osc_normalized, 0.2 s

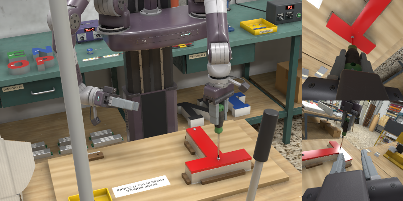R 380 -218 1107, 67 74 -7, 67 -56 49, 38. L 547 25 1093, 1 0 -100, -43 90 -1, 32. Base. Camera 1752 -547 1854, -85 25 -46, 30 95 -5

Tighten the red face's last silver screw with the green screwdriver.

[0.000, 0.000, 0.000, 0.000, 0.000, 0.000, 0.19, 0.001, 0.005, 0.024, 0.009, -0.004, -0.337, 1.00, 0.000, 0.000, 0.000]
